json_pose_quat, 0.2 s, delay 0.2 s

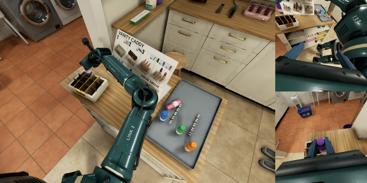R 685 -106 1029, 49 66 -57, 80 -60 0, 25. L 241 259 1183, 0 -81 -59, -99 -9 13, 110. Base. Camera 117 -336 1542, 53 -7 -84, -15 -99 -1
{"right": {"position": [0.685, -0.106, 1.029], "rotation": [0.207, -0.792, -0.399, -0.413], "gripper": 0.025}, "left": {"position": [0.241, 0.259, 1.183], "rotation": [0.345, 0.679, -0.578, 0.294], "gripper": 0.110}, "base": [0.000, 0.000, 0.000]}

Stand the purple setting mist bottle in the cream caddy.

{"right": {"position": [0.689, -0.092, 1.008], "rotation": [0.206, -0.791, -0.398, -0.415], "gripper": 0.000}, "left": {"position": [0.241, 0.258, 1.183]}}
